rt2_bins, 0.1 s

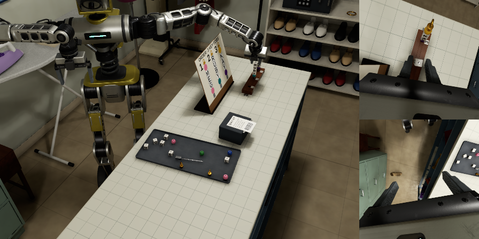R 357 -69 332, 0 0 -100, 0 100 0, 110. L -33 781 131, -43 20 -88, 42 91 0, 30. Base. Camera 1580 311 1113, -77 2 -64, 6 100 -4

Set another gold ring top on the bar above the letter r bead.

0 128 128 128 128 128 128 0 134 125 132 128 128 128 185 128 128 128
